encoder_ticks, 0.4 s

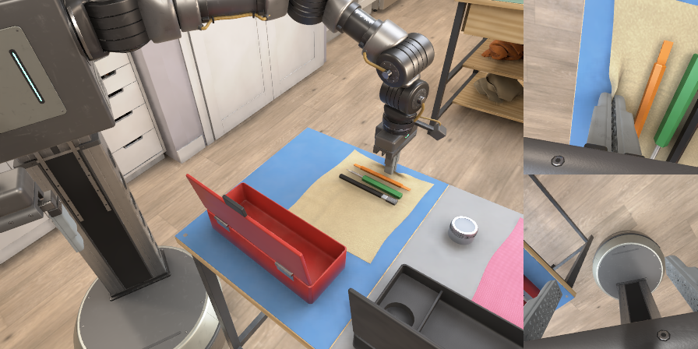R joints 138 -12 -130 99 -33 40 -155, 456 36 1077, 0 0 -100, 0 -100 0, 110. L joints 92 82 -122 68 -61 12 -80, 333 737 813, 0 -1 -100, 37 -93 1, 2. Torso joints 730. Base. Camera 846 236 1444, -70 23 -67, 41 91 -11
3624,1914,574,3175,1678,2500,280,110,3089,2984,655,2818,1352,2183,1137,2,730,0,0,2048

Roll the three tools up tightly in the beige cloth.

3624,1914,575,3175,1678,2500,281,110,3104,2990,663,2856,1332,2138,1159,0,730,0,0,2048
